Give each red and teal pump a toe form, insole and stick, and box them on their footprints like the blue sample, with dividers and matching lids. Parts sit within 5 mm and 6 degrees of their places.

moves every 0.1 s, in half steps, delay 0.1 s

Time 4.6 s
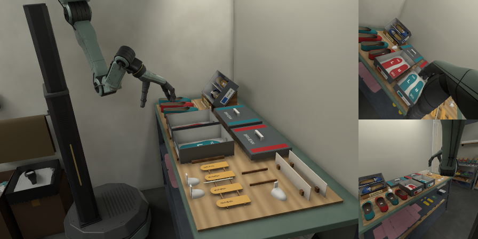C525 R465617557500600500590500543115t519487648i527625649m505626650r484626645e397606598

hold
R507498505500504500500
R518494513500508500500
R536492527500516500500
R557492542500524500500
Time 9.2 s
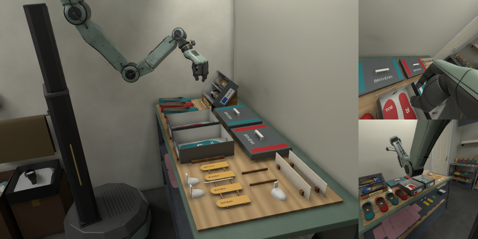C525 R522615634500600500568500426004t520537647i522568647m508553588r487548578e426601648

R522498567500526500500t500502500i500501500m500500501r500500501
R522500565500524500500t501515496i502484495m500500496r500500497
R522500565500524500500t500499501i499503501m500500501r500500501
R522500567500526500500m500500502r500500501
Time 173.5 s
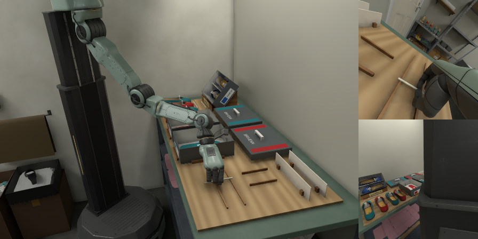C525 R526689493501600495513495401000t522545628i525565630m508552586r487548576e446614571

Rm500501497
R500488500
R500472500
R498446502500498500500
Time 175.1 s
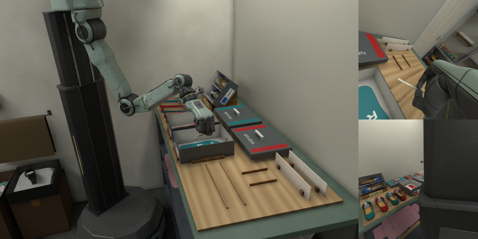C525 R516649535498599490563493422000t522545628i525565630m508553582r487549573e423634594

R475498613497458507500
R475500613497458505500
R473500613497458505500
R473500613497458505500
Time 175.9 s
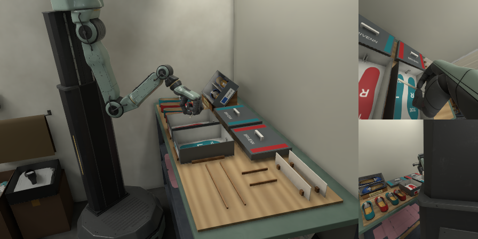C525 R505648581501598481596493471000t522545628i525565630m508553582r487549573e403640607

R473498611494458503500
R473498613494456501500
R473500613496456501500
R473502611496458501500
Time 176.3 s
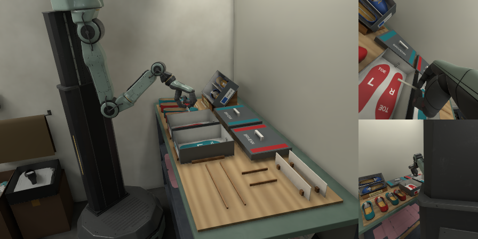C525 R500647605507597476600494503000t522545628i525565630m508553582r487549573e395640609

R473502611496458499500
R471504614496458499500
R473506613496458499500
R473510611498456498500
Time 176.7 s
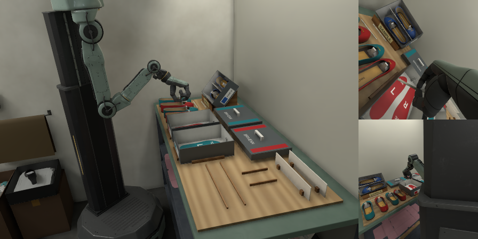C525 R493647632516595475592494538000t522545628i525565630m508553582r487549573e389641609

R473512611498456498500
R473510611498458498500
R473510611498458498500
R473512611497458496500
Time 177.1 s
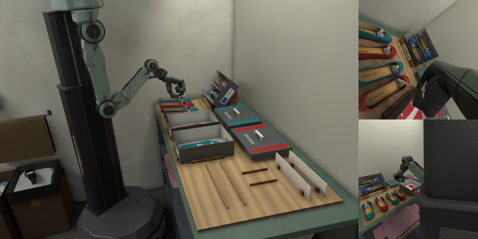C525 R488649657526594478576495565000t522545628i525565630m508553582r487549573e390641610

R473510611497458496500
R470510610497456496500
R472512609499456496500
R472510609499458496500
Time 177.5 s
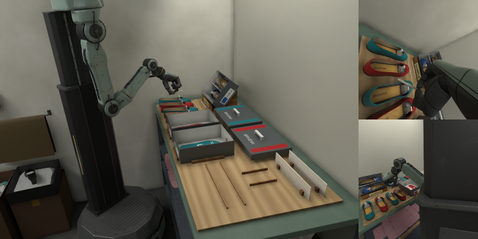C525 R483651678534593483555495583000t522545628i525565630m508553582r487549573e393640612

R472510609499458494500
R475510611501456494500
R475510611501456496500
R474512607501458496500
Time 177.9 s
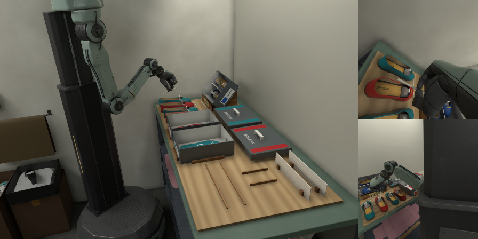C525 R476653705542591495522495597000t522545628i525565630m508553582r487549573e400639622

R475514599501462496500
R479522584501468496500
R487540559502476498500
R493554533502486500500
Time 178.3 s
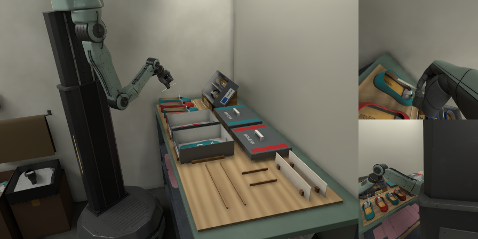C525 R472657725545589506496496600000t522545628i525565630m508553582r487549573e404638629

R496552515502494500500
R499540504
R500520502502498500500
R500506500
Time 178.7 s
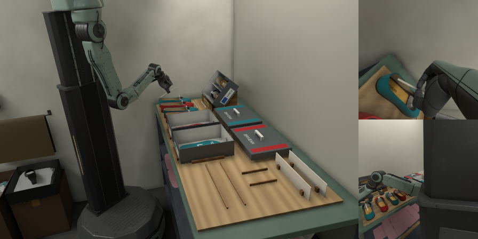C525 R471667728545589508492495600000t522545628i525565630m508553582r487549573e403638628

hold
hold
R498506500501498496500
R498516500503496491500
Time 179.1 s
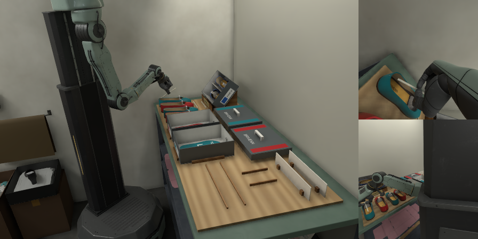C525 R471667728545589509491495599000t522545628i525565630m508553582r487549573e402638627

R498530500
R498538500
R500538502
R500532500
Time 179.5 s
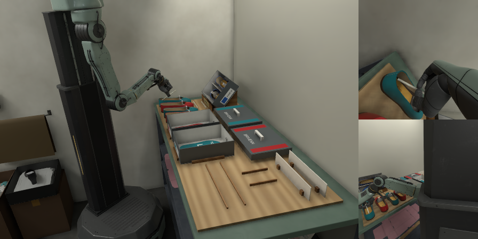C525 R471674729548587510489494599000t522545628i525565630m508553582r487549573e401639625

R500524500
R500516500
hold
R500502500
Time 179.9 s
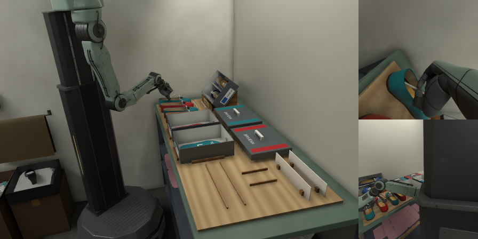C525 R471679729548587510489494599000t522545628i525565630m508553582r487549573e400639624

hold
hold
hold
hold
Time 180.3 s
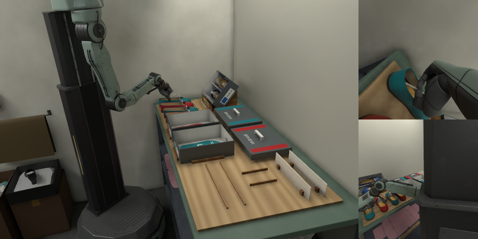C525 R471679729548587511489494599000t522545628i525565630m508553582r487549573e400639624

hold
hold
Rt501501500i500499500
Rt500501500i500499500
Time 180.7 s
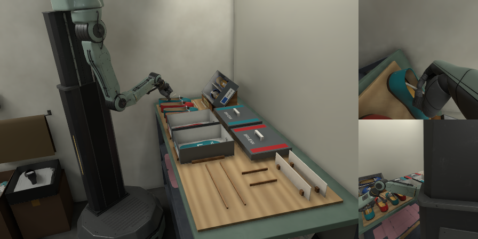C525 R471679729548587511489494599000t522545628i525565630m508553582r487549573e400639624

Rt500499500i500501500
hold
Rt500498500i500502500
Rt500498500i500502500
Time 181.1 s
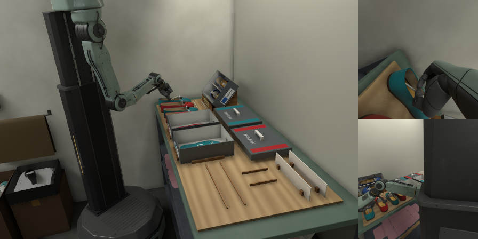C525 R471679729548587511489494599000t522544628i525566630m508553582r487549573e400639624

Rt500496500i499506500
Rt500492500i498512500m500500503r500499503
Rt500491502i498513500m500499504r500499504
Rt501492501i499510500m500499504r500499504
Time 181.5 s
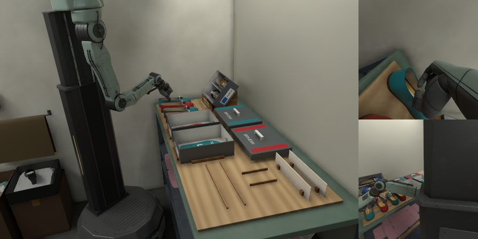C525 R471679729548587511489494599006t522539628i524574630m508553584r487549575e400639624

R500496500i499507501m500500504r500500503
R500486498t501498500m500500504r500500503
R500478500t500503499i500497500m500500501r500501500
R500484500t500504499m500500497r500501497
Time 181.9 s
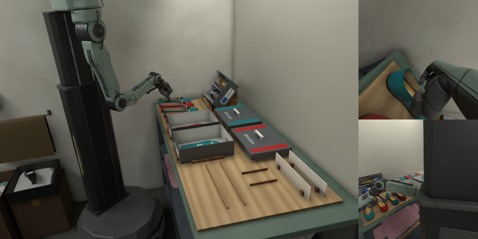C525 R471676729548587510489494599015t522533629i523582630m508552589r487548579e401639625

Rt500500501i500500501m500500501r500500501
Rt500500501i500498501m500500502r500499502
Rt500498500i500499500m500500502
Rt500501499i500497499m500500497r500500498
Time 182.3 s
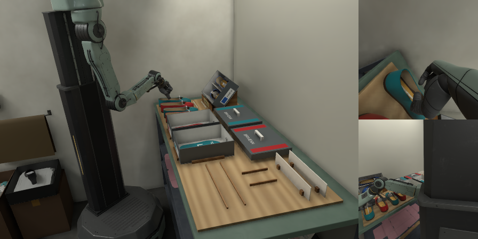C525 R471675729548587510489494599011t522535629i523579631m508552589r487548580e401639625

R502498500500502500500t500501500i500497500m500501500r500501500
R510490500500510502500t500504500i500496500m500500501r500500501
R522482501499522506500t500499500i500499500r500500501
R536478498500534512500t500501499i500498499m500500499r500500498
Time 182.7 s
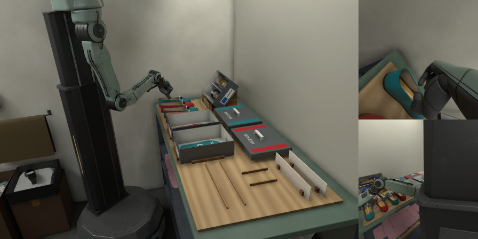C525 R472674729548587509492494600009t522536629i524576631m508552589r487549579e401638625

R550478498500546516500t500500501i500499500m499500500r500499500
R562480499501558520500t500499500r500500501
R568484498503564522500t500501500i500498500m500500499r500500499
R570492495507566521500t500502500i500499500m500500501r500501500
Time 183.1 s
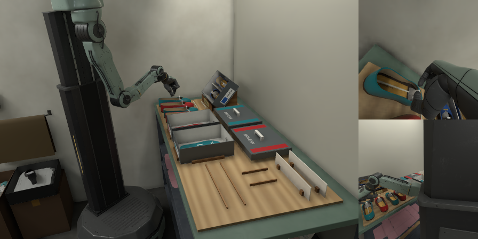C525 R484670728535593493533495594008t522536629i524574630m507552589r487548580e409635636

R570498493509568519500t500501500m500500501
R571500491511568517500r500500501
R571502491515566516500
R571504491518566513500t500501499i500498499m500500498r500500498
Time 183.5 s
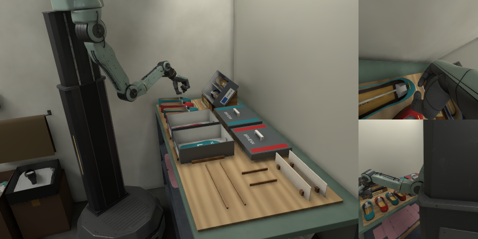C525 R499670726515598488575497566006t522538629i524573630m508552589r487549579e418629645

R569508491518564511500t500501500i500501500m500501500r500499500
R561518491518560509500i500501500r500500501
R549526492515548506500
R532528495509532503500m500500501
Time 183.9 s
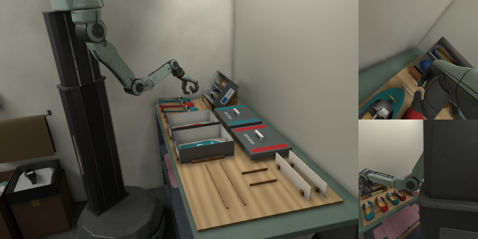C525 R511672725503600496596499529006t522538628i524574630m508553589r487548579e425625650

R516524498504518501500
R506514497
R500504498
hold
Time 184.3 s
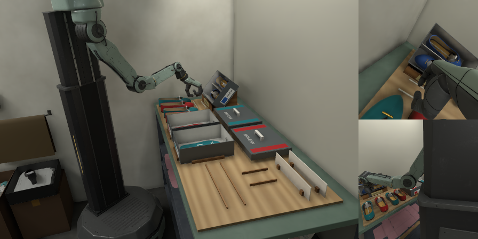C525 R516677724500600501599499513006t522538628i524574630m508552590r487549580e428623652

hold
R498512500499498496500
R498524500499498494500
R498534498
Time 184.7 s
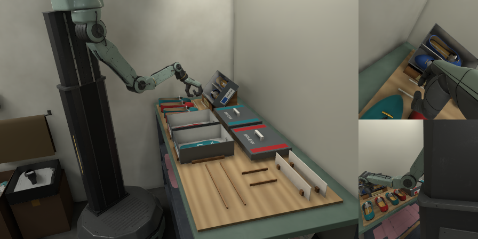C525 R515677724502600500599498514006t522539628i524574630m508552590r487549580e427623651

R500538500500500498500
R500544500
R500542500
R500532498
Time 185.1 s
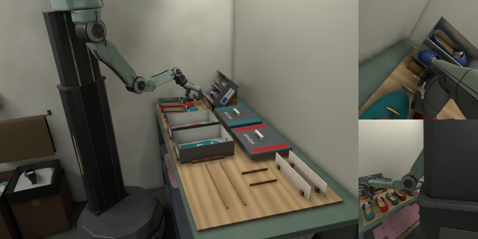C525 R515686724504600500599496514006t522539628i524574630m508552590r487549580e427623651

R500522498
R500512500
hold
Rt500502500i500498500m500500498r500500498
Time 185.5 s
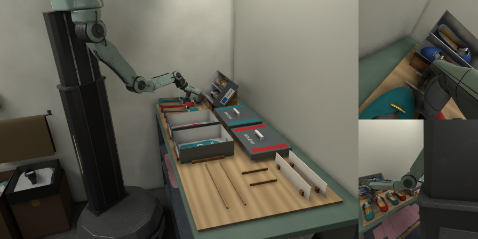C525 R515691724504600500599496514006t522538628i524574630m508552590r487549580e427623652

R498506500500500500500m500500496r500500496
hold
Rm500500496r500500496
hold
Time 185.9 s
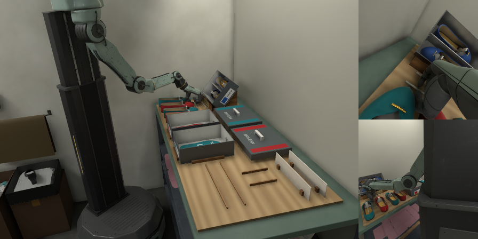C525 R515691724504600500599496514005t522539628i524573630m508553586r487549576e427623652

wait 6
Rt501502500m500500499r500501499
R500504498
hold
hold
Ri500499500
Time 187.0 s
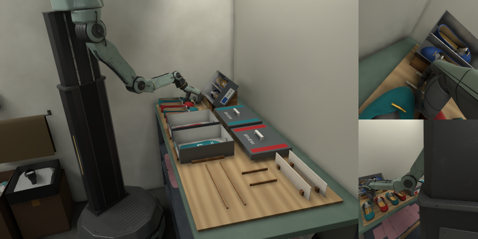C525 R515691724504600500599496514002t522541628i524571630m508552583r487550573e427623651

hold
hold
Ri500499500
hold
Rt500501500
hold
hold
R500502500i500499500
Rt500501500
hold
Rt500502500
hold
Ri500499500
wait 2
R500486498i500499500
R500468498
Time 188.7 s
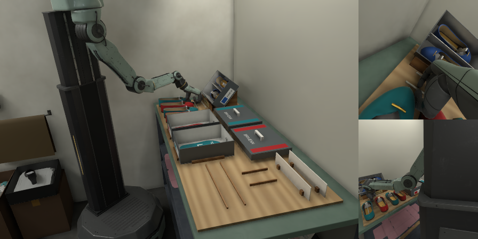C525 R515690724504600500599496514000t522543628i524570630m508552583r487550573e427623651

R500442500t500501500i500499500
R500426500i500499500
R498442500t500502501i500498501m500500507r500499507
R500476500t500504501i500496501
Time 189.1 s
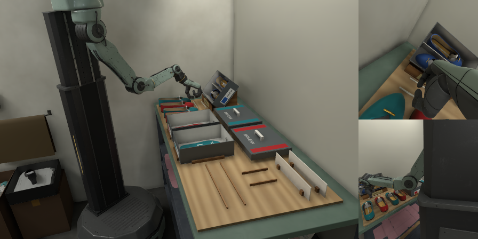C525 R515678724504600501599496514000t522543628i524569630m508552583r487550573e426624651

Ri500496501
Rt500504500i501495500
Rt500504500
Rt500501499i500498499r500500499
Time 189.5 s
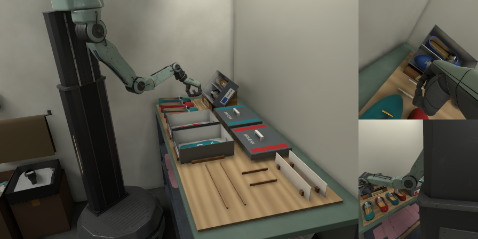C525 R515677724504600500599496514000t522548629i525565631m508552589r487549580e426624651

Rt500498499i500501499
Rt500495499i499505499
Rt500492500i499508500r500500501
Ri499508500
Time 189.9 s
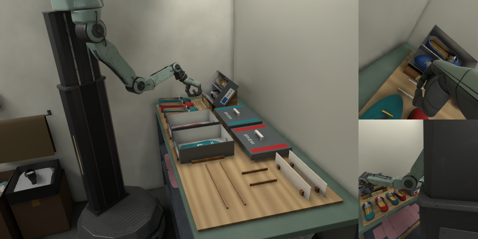C525 R515677724504600500599496514000t522545628i525567630m508553590r487549579e426624651

hold
hold
hold
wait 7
R499510496
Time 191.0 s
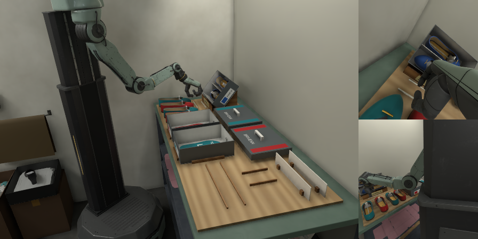C525 R515677724504600500599496514005t522540628i524574630m508553590r487549580e426624651

R501522492502500498500
R501534492
R501540496500502498500
R500542498
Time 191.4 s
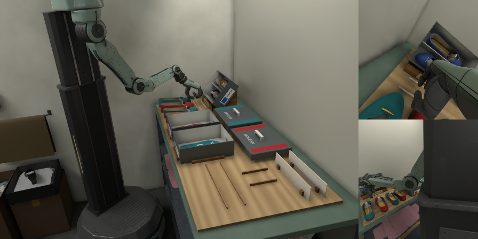C525 R516682722505600501599495514005t522540628i524574630m508553590r487549580e426624650

R500540500
R500532500
R500522500
R500510500
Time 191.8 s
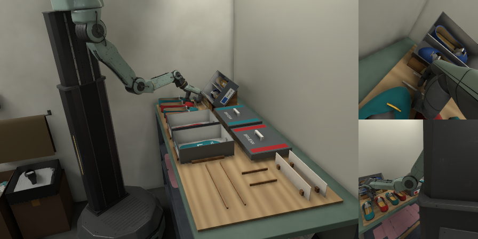C525 R516690722505600500599495513005t522540628i524574630m508553590r487549580e426624650

hold
hold
R500502500501500504500t500504500i500497500
R500502500499500506500t500506500i500495500
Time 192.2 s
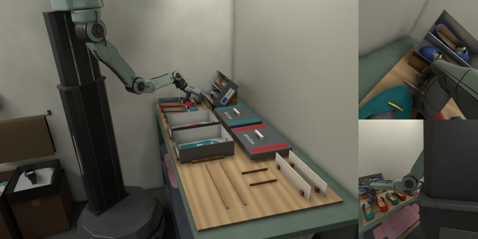C525 R516691723505600500599495513004t522540628i524574630m508553590r487549580e426624650

R500502500499500504500
Ri500495500
Rt500502501i500496501
Rt500502501i500496501
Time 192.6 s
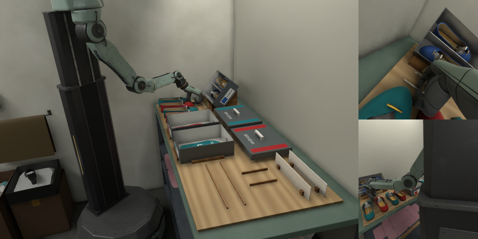C525 R516691723502600500599498513000t522545628i524569630m508552590r487549580e427623651

Rt500503500i500495500
Rt500500499i500499499
Rt501501498i501498498m500500498r500500497
Rm500500496r500500496
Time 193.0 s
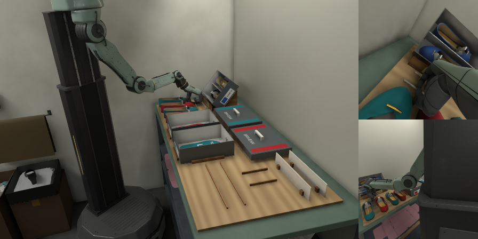C525 R516690723502600500599497513000t522546629i525567631m508552589r487549580e427623651

Rt500502499
Rm500500496r500500497
Rm500500497r500501497
hold
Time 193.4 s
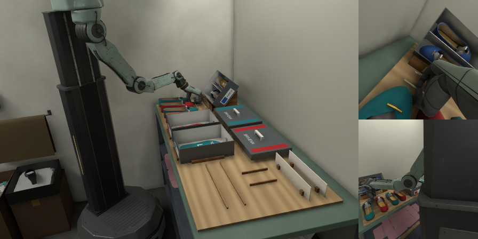C525 R516691723502600500599498513000t522546628i525567630m508553584r487549575e427623651

R500500498
R500486498
R500466500
R500436502
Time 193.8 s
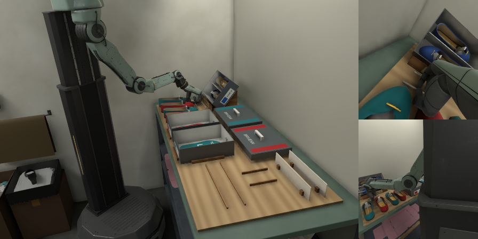C525 R515689722502600500599498513000t522547628i525567630m508553583r487550574e427624651

R500420500
R500430500
R500454500
R500478502
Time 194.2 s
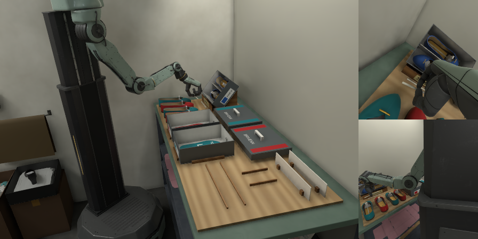C525 R515674722503600500599497513000t522547628i525567630m508553583r487550574e426624650

hold
R500498500
hold
hold
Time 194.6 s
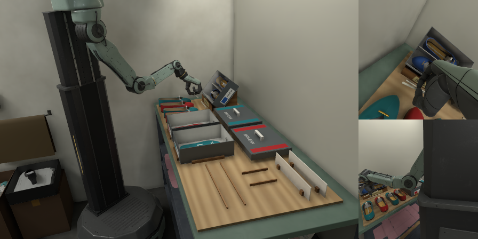C525 R515672722502600500599498513000t522547628i525567630m508553583r487550574e427624651

R500492500e502492500
R502480500e502480500
R502466500e502466500
R500454500e500460500
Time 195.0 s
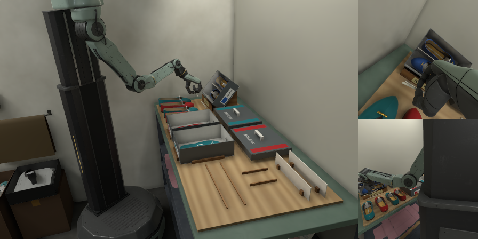C525 R516669722502600500599498513000t522547628i525567630m508553583r487550574e427622651

R498448500e500458500
R498454500e500458500
R500458500e500458500
R500460500e500460500
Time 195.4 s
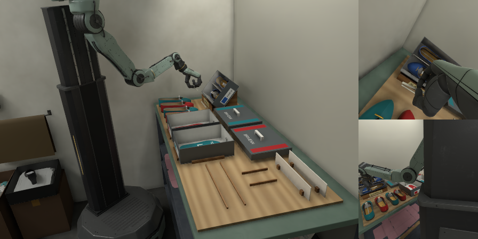C525 R515658723502600500599498513000t522547628i525567630m508553583r487550574e427610651

R500460498e500460500
R500460498e500460500
R500462500e500460500
R500460500e500460500
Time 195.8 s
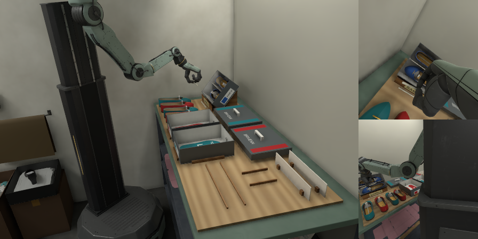C525 R516650722502600500599498513000t522547628i525567630m508553583r487550574e427604651

R500460500e500460500
R500464500e500460500
R500474500t502502500i500498500m500500499e500460498
R500486500e500476498
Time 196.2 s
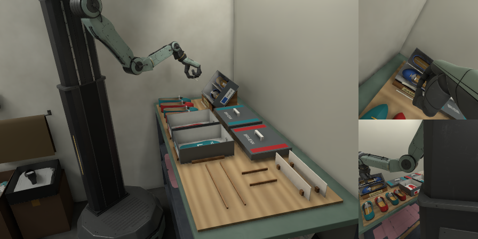C525 R516642723502600500599498513000t522547628i525567630m508553583r487550574e427595651

hold
hold
R500498500
hold
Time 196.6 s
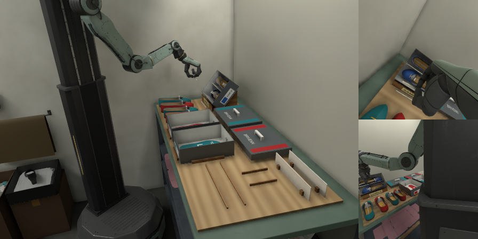C525 R516641722502600500599498513000t523547629i525567631m508553582r487550574e427592651

hold
R495498493502506502500
R490500485504514501500
R482500474508526501500
R474502462514536502500
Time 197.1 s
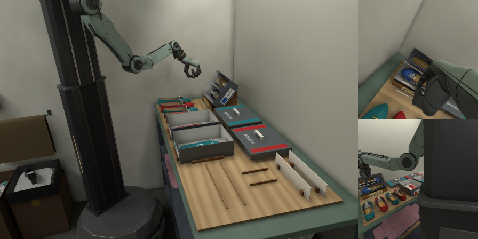C525 R514641720502600502600498506000t524547629i525567631m508553582r487550574e425594649

R466508451516546502500
R459514446518554499500
R457516442520558497500
R456518440520560497500
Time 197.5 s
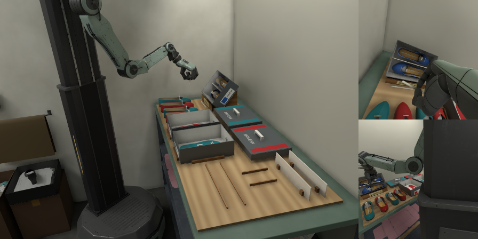C525 R506643710505599515595500469000t524547629i525567631m508553582r487550574e416600641

R454520440519560495500t499502499
R452522441517560491500
R453522443517560489500
R453520444516560487500
